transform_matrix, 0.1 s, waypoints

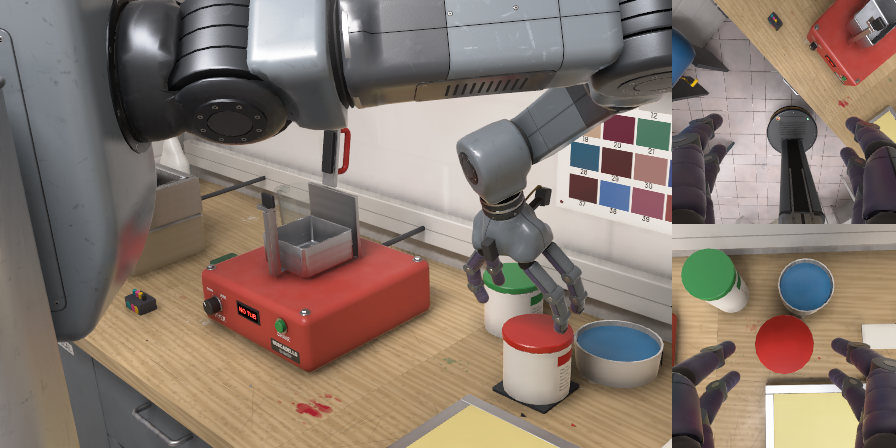R 490 -565 175, 25 -24 -94, -71 -71 0, 121, tips 22 -71 176, 22 70 176, -22 70 176, -22 -70 176. L 514 107 493, 0 0 -100, 0 -100 0, 151, tips 22 88 176, 22 -88 176, -22 -88 176, -22 88 176. Camera -635 -365 759, 93 7 -37, 5 -100 -6
right matrix: 0.663 -0.707 0.247 0.490 -0.664 -0.707 -0.241 -0.565 0.345 -0.005 -0.939 0.175; gripper: 0.121; thumb: 0.022 -0.071 0.176; index: 0.022 0.070 0.176; middle: -0.022 0.070 0.176; ring: -0.022 -0.070 0.176
left matrix: 1.000 0.000 -0.001 0.514 0.000 -1.000 0.001 0.107 -0.001 -0.001 -1.000 0.493; gripper: 0.151; thumb: 0.022 0.088 0.176; index: 0.022 -0.088 0.176; middle: -0.022 -0.088 0.176; ring: -0.022 0.088 0.176

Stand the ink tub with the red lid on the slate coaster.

right matrix: 0.660 -0.707 0.253 0.475 -0.662 -0.707 -0.248 -0.549 0.355 -0.004 -0.935 0.228; gripper: 0.122; thumb: 0.023 -0.071 0.176; ring: -0.022 -0.071 0.176
left matrix: 1.000 0.000 -0.001 0.514 0.000 -1.000 0.000 0.107 -0.001 0.000 -1.000 0.492
